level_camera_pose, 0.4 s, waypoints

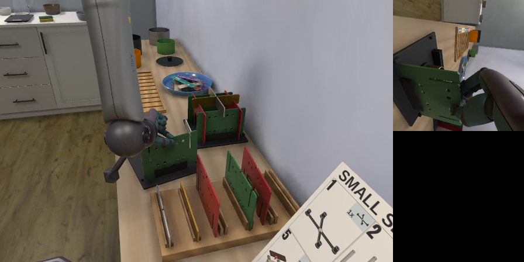R -61 439 635, 63 61 47, -57 -3 82, 0, tips 15 39 124, 23 53 125, 6 52 125, -10 43 56, -22 42 51. Camera 553, 1 54 84, 100 -3 0
R485610409563561547443497582000t500500500i500500500m500500500r500500500l500500500

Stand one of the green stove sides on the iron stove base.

R485611409564561547443497582001t497514494i499493497m499492496l501499501
